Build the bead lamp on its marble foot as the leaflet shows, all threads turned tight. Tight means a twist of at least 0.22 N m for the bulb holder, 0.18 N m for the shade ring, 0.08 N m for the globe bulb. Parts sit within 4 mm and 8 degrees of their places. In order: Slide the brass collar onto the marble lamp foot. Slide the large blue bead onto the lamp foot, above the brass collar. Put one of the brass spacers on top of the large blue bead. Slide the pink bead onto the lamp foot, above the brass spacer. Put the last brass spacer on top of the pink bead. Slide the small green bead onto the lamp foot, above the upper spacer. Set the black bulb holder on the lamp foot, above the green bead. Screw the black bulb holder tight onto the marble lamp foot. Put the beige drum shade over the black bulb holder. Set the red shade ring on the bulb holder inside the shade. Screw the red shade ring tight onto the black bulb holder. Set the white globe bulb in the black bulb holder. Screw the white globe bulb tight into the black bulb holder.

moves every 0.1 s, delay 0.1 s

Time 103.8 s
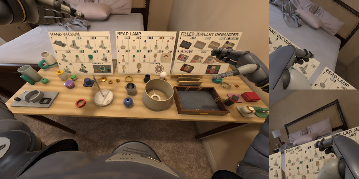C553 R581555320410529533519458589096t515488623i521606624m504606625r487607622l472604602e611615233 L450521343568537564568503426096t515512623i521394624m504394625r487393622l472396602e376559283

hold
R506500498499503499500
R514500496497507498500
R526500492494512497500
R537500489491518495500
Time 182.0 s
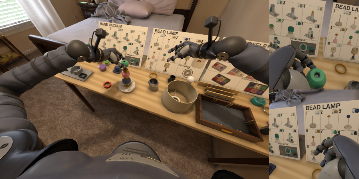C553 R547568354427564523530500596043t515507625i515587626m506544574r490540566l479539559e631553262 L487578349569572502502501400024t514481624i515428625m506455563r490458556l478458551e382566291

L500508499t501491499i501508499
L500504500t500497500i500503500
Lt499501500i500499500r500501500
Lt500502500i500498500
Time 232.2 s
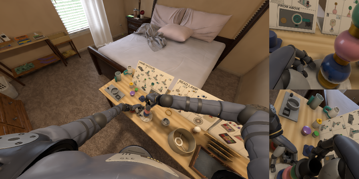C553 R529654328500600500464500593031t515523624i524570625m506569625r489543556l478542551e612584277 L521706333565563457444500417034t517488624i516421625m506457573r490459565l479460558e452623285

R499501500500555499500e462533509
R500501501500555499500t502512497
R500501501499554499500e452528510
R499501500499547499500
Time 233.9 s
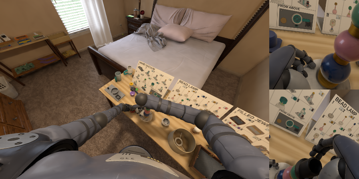C553 R529654328500600500578500562046t514516624i524577625m506577625r490540564l478540557e583606281 L522707333565563457444501417034t517487624i516421625m506457573r490459565l479460558e453622285

R500501500500491500500e510494501
R500501500500478500500l501500501
R501500501500464500500
R501500501500453501500e543477494
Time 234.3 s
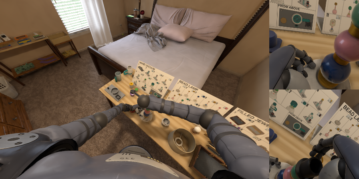C553 R529654328500600500562500578046t514516624i524577625m506577625r490540566l479540559e587604281 L522707333565562457444501417034t517487624i516421625m506457573r490459565l479460558e454622285

R502500500500448501500l500499501
R501500500500447500500e543470490
R500500500500447500500
R500500500499447501500e530463496
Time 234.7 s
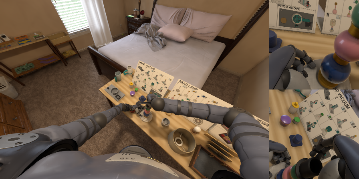C553 R528654328501600500490500600046t514516624i524577625m506577625r490540566l478539560e605593279 L521706333565563457444500417034t517487624i516421625m506457573r490459565l479460558e452623285

R500500500499450501500
R501500501500454501500
R500499501500460501500
R501498503500470501500e493459520
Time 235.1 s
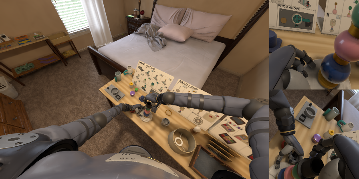C553 R528655328501600500426501568046t514516624i524577625m506577625r490540566l478539560e613577280 L521706333565563457444500417034t517487624i516421625m506457573r490459565l479460558e452623285

R501499503499477501500
R501500502499480501500
R501500502500480500500e495496505
R500500502500478500500e502519495
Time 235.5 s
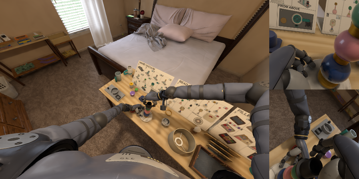C553 R529654328500600500408500538046t514516624i524577625m506577625r490540566l478539560e609562287 L522706333565563457444501417034t517487624i516421625m506457573r490459565l479460558e453622285

R500501500500473500500e501536491
R500500500500467500500e495538493
R501500500500463500500
R500500501500456500500
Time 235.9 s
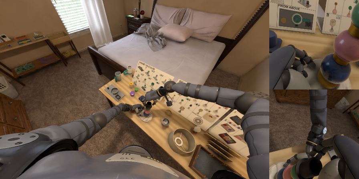C553 R529654328500600500400500496046t514516624i524577625m506577625r490540566l478539560e608574285 L521706333565563457444500417034t517487624i516421625m506457573r490459565l479460558e452623285

R499501501500450500500
R499501501500447500500e457503525
R500501501500446500500
R500500501500446499500
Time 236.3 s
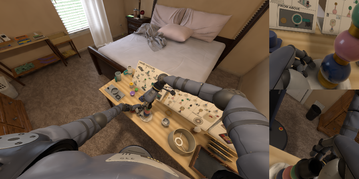C553 R529654328499600501430500429046t514516624i524577625m506577625r490540566l478539560e595579292 L522706333565563457444500417034t517487624i516421625m506457573r490459565l479460558e453623285

R500500501500446498500e452493519
R501500501501447498500
R501500502501449499500t501505500i500495500m500495500
R501500502500457499500e471492508
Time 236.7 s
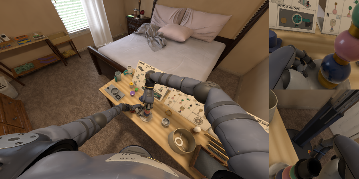C553 R529654328499600500501500400046t515516624i524577625m506577625r490540566l478539560e576577300 L522706333565563457444500417034t517487624i516421625m506457573r490459565l479460558e453623285

R502500501500468498500i500495500m500495500
R502500501501483498500t500503500i500495500m500495500
Rt500499500i500496500m500496500
Rt500504499i500499499m500499499l500500499
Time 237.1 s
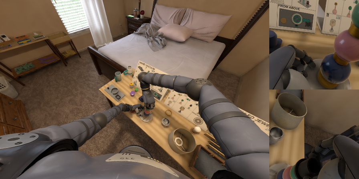C553 R529654328500600500539500408035t515521624i524570625m506570625r490540566l478539560e568575302 L522706333565563457444501417034t517487624i516421625m506457573r490459565l479460558e453623285

Rt501513498i499496499m500496498r500500497l501501498
R500501501500503500500t501521495i499492498m500493497l501501497
R500501501500513500500m499492497r500500497
R501500500500526500500t501520495i499489498m499490497r500500497l501500498
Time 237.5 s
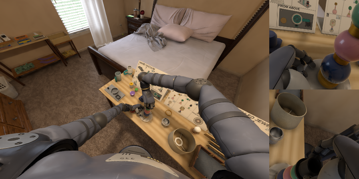C553 R529654328500600500535500406031t515524624i524570625m507570625r490540563l479540557e568575302 L522706333565563457444501417034t517487624i516421625m506457573r490459565l479460558e453623285

R501500500500539501500l500500498e523504495
R500501500500548501500r500500497l500500498
R500501500500551500500l500500498
R500501500500552500500t503519496i498491498r500501497l500501498e544504484
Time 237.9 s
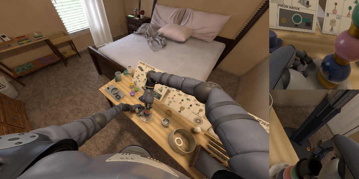C553 R529654328500600500475500403030t514523624i524569625m506569625r490540560l479540555e576577300 L522706333565563457444500417034t517487624i516421625m506457573r490459565l479460558e453623285

R500501500500552501500t503518496m500492498l500501498
R500501500500552501500t503517496i499492498r500501498l500501498
R500501501500552500500t503516496m500493498r500501498l500501498e544499475
R501501501501551500500t503515496i499493498
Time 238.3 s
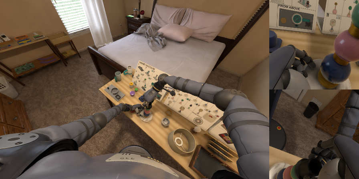C553 R529654328500600500414500449031t515523624i524569625m506569625r490541557l478541552e595579292 L521706333565563457444500417034t517488624i516421625m506457573r490459565l479460558e452623285

R501501500501546501500t502515497m500494498r500501499e532489481
R501501500501540501500t502514497r500502499e522481490
R500501501500535500500t502515497m500493498
R500501501500529500500
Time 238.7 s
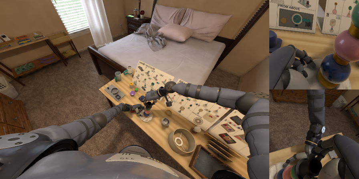C553 R529654328500600500401500513031t515523624i524569625m506569625r490543556l478542551e609574285 L521706333565563457444500417034t517487624i516421625m506457573r490459565l479460558e452623285

R500501500500524500500t503516496e502478504
R500501500500522500500
R500501500499522500500
R500501499499526500500
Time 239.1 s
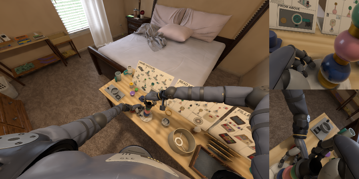C553 R529654328500600500412500547031t515523624i524569625m506569625r490543556l478542551e611566285 L522706333565563457444500417034t517487624i516421625m506457573r490459565l479460558e453623285

R500501499500532500500
R500501500500537500500
R500501500500544500500
R500501501500550499500e483539495
